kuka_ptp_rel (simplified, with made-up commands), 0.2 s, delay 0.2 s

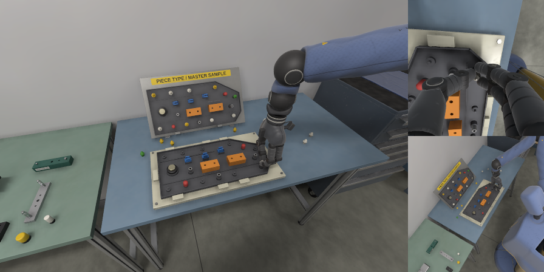R joints 119 46 -124 127 -70 13 -27, 579 -258 50, -10 -1 -100, -97 -23 10, 0, tips 0 -11 177, 15 7 177, -15 13 179. Torso joints 641. Head -2 43. Camera 139 -8 595, 73 -2 -68, -3 -100 0

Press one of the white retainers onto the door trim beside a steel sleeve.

PTP_REL {A1 -0.31, A2 0.08, A3 -0.12, A4 -0.11, A5 0.10, A6 -0.32, A7 -0.19}
